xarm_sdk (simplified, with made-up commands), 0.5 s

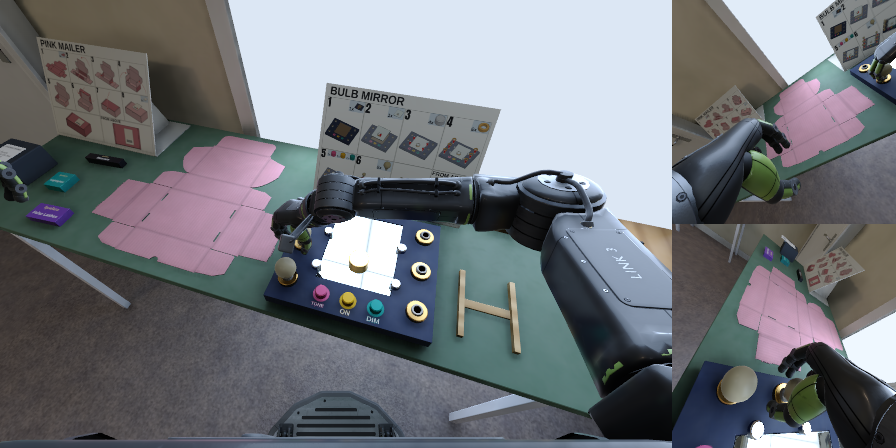R 459 96 87, 0 0 -100, 60 80 0, 44, tips 17 18 124, 24 77 125, 6 77 125, -10 41 66, -21 40 59. L 361 487 308, 1 -1 -100, -98 19 -1, 45, tips 15 -16 125, 24 -77 125, 6 -77 125, -10 -40 66, -22 -39 59. Base. Head 0 52. Camera 98 6 611, 62 0 -79, 0 -100 0
right.set_servo_cartesian([459.4, 96.1, 86.6, -179.8, 0.1, 143.2])
right.set_gripper_position(394)
right.move_thumb(17.4, 17.6, 124.4)
right.move_index(23.6, 77.0, 125.3)
right.move_middle(6.0, 77.2, 125.1)
right.move_ring(-9.8, 40.7, 66.2)
right.move_little(-21.5, 39.5, 59.4)
left.set_servo_cartesian([361.3, 486.6, 307.9, -179.5, -0.5, -100.8])
left.set_gripper_position(402)
left.move_thumb(15.2, -16.4, 124.6)
left.move_index(24.1, -76.9, 124.9)
left.move_middle(6.3, -76.9, 125.2)
left.move_ring(-9.8, -40.3, 65.6)
left.move_little(-21.6, -39.3, 59.2)
base.move(0.0, 0.0, 0.0)
head.move(0.0, 51.7)

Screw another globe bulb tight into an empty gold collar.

right.set_servo_cartesian([488.8, 81.0, 86.4, -179.8, -0.1, 143.3])
right.set_gripper_position(398)
right.move_thumb(15.4, 16.6, 124.4)
right.move_index(23.5, 76.7, 125.0)
right.move_middle(6.0, 76.4, 125.6)
right.move_ring(-9.9, 40.7, 66.3)
right.move_little(-21.2, 39.5, 59.4)
left.set_servo_cartesian([361.0, 484.7, 309.1, -179.4, -0.3, -100.9])
left.set_gripper_position(398)
left.move_thumb(15.5, -16.7, 124.4)
left.move_middle(6.3, -76.4, 125.1)
left.move_ring(-9.8, -40.8, 65.1)
left.move_little(-21.4, -39.3, 58.9)
base.move(0.1, 0.1, 0.0)
